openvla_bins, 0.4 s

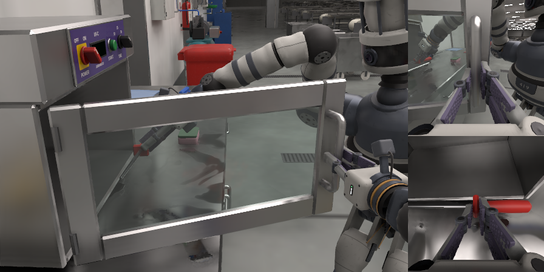R -149 19 990, -75 64 19, 4 -25 97, 11. L 258 45 716, -19 -33 93, 98 -9 17, 15. Camera 465, -2 -94 -35

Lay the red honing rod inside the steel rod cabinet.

56 137 123 142 113 129 0 128 128 128 128 128 128 0
